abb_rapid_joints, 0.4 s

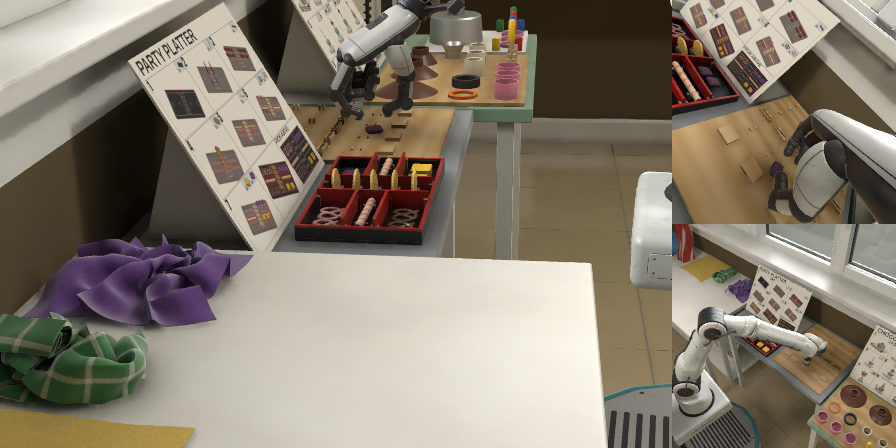R joints 31 23 100 32 53 -103, 636 -194 765, 1 0 -100, 88 48 1, 17, tips 24 40 154, 25 94 157, 9 62 105, -14 57 94, -30 56 84. Torso joints 316. Base. Camera 169 1582 1266, 27 -89 -35, -96 -28 -4
MoveAbsJ [30.6,23.2,99.7,32.2,53.3,-103.5], vmax, fine, tool0;
g_MoveTo 16.6;
Set_thumb [24.1,39.9,154.4];
Set_index [24.6,93.9,156.7];
Set_middle [8.6,61.7,105.2];
Set_ring [-13.8,56.8,93.7];
Set_little [-30.5,55.7,84.5];
Set_torso [316.5];
Set_base [0.0,0.0,0.0];

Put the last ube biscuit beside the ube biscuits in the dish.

MoveAbsJ [30.8,24.6,98.1,31.1,55.9,-106.2], vmax, fine, tool0;
g_MoveTo 16.5;
Set_thumb [24.2,39.7,154.4];
Set_middle [8.4,62.0,104.7];
Set_ring [-13.8,57.1,93.4];
Set_little [-30.2,55.7,84.6];
Set_base [-0.1,0.0,0.0];
